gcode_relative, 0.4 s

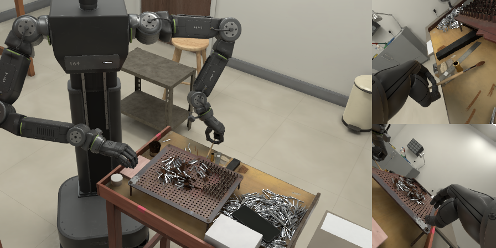R 429 106 119, 26 51 -82, 37 73 58, 26, tips 13 20 104, 17 59 105, 3 58 105, -10 59 102, -23 61 92. L 253 463 33, 6 -4 -100, -51 -86 0, 0, tips 14 -31 90, 16 -44 92, 5 -36 58, -8 -34 52, -18 -33 47. Camera 1537 9 1098, -79 20 -59, 20 98 6

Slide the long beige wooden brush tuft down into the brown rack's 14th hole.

T2 G91 G1 X-2.6 Y0.7 Z24.2 A0.0 B0.0 C0.0 S0.3
T2 M100 (thumb) 0.9 1.1 0.8
T2 M100 (index) 0.0 1.2 0.1
T2 M100 (ring) 0.1 -1.0 -0.9
T2 M100 (little) -0.3 -1.0 -0.9
